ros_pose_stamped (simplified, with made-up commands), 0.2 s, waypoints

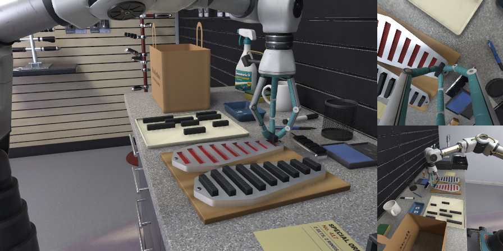R 734 -150 49, 0 0 -100, 98 17 0, 14, tips 0 -12 200, 12 8 200, -11 9 200. Base. Camera 432 -833 323, 13 94 -33, 99 -14 -1
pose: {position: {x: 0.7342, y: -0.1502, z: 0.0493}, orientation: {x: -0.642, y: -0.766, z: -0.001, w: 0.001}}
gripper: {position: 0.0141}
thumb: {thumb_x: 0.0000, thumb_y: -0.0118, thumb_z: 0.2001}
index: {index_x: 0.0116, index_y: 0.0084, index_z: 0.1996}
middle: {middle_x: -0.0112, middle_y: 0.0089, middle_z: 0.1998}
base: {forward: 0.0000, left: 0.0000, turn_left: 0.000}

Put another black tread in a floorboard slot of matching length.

pose: {position: {x: 0.7353, y: -0.1510, z: 0.0483}, orientation: {x: -0.642, y: -0.767, z: -0.002, w: 0.000}}
gripper: {position: 0.0003}
thumb: {thumb_x: 0.0000, thumb_y: 0.0044, thumb_z: 0.1941}
index: {index_x: 0.0046, index_y: -0.0018, index_z: 0.1958}
middle: {middle_x: -0.0037, middle_y: -0.0015, middle_z: 0.1959}
